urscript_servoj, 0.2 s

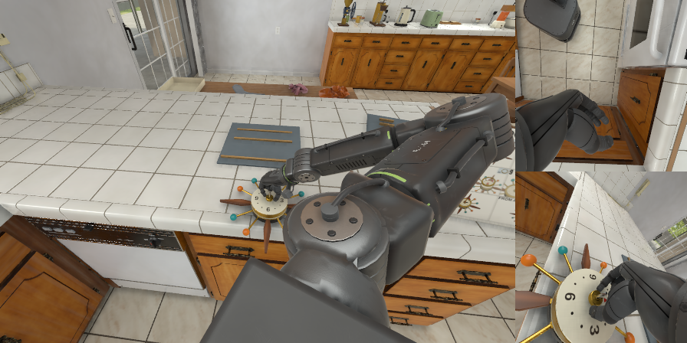R joints 72 121 -111 124 51 -20 35, 271 -493 69, 0 0 -100, 99 -15 0, 15, tips 10 20 104, 15 58 105, 6 37 59, -8 33 53, -18 34 48. L joints 11 97 -30 83 73 -62 -110, 381 714 170, 28 85 -44, 16 41 90, 21, tips 10 -18 104, 17 -47 105, 0 -56 107, -8 -34 51, -18 -31 46. Torso joints 849. Base. Head -62 43. Camera 90 -73 604, 35 -64 -68, -88 -47 0
servoj([1.2610, 2.1154, -1.9442, 2.1655, 0.8918, -0.3559, 0.6092]) # right
rq_move(208) # right
set_thumb([0.010, 0.020, 0.104]) # right
set_index([0.015, 0.058, 0.105]) # right
set_middle([0.006, 0.037, 0.059]) # right
set_ring([-0.008, 0.033, 0.053]) # right
set_little([-0.018, 0.034, 0.048]) # right
servoj([0.1932, 1.6997, -0.5214, 1.4438, 1.2745, -1.0791, -1.9210]) # left
rq_move(189) # left
set_thumb([0.010, -0.018, 0.104]) # left
set_index([0.017, -0.047, 0.105]) # left
set_middle([0.000, -0.056, 0.107]) # left
set_ring([-0.008, -0.034, 0.051]) # left
set_little([-0.018, -0.031, 0.046]) # left
set_torso([0.849])
set_base([0.000, 0.000, 0.0000])
set_head([-1.0779, 0.7499])

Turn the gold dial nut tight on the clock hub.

rq_move(232) # right
set_thumb([-0.003, 0.027, 0.104]) # right
set_index([0.026, 0.052, 0.105]) # right
set_ring([-0.008, 0.033, 0.052]) # right
set_little([-0.017, 0.034, 0.048]) # right
set_ring([-0.008, -0.034, 0.052]) # left
set_little([-0.017, -0.032, 0.046]) # left
set_base([0.000, 0.000, 0.0003])
